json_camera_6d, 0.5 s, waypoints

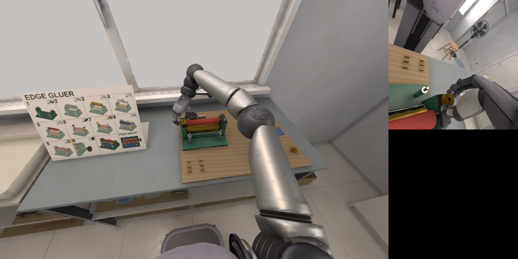R -50 -36 574, 0 66 75, -65 57 -51, 22, tips 13 21 105, 20 56 105, 5 56 105, -8 34 55. Base. Head -8 49. Camera 1329, 0 -66 -75
{"arm": {"position": [-0.050, -0.036, 0.574], "rotation": [0.759, 0.489, -0.431, -0.652, 0.566, -0.505], "gripper": 0.022, "thumb": [0.013, 0.021, 0.105], "index": [0.020, 0.056, 0.105], "middle": [0.005, 0.056, 0.105], "ring": [-0.008, 0.034, 0.055]}, "base": [0.000, 0.000, 0.000], "head": [-0.148, 0.849]}

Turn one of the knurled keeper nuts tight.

{"arm": {"position": [-0.049, -0.035, 0.574], "rotation": [0.588, 0.609, -0.532, -0.809, 0.443, -0.387], "gripper": 0.004, "thumb": [0.015, 0.040, 0.099], "index": [0.019, 0.047, 0.103], "middle": [0.005, 0.048, 0.102], "ring": [-0.008, 0.034, 0.051]}, "base": [0.000, 0.000, 0.000], "head": [-0.148, 0.848]}
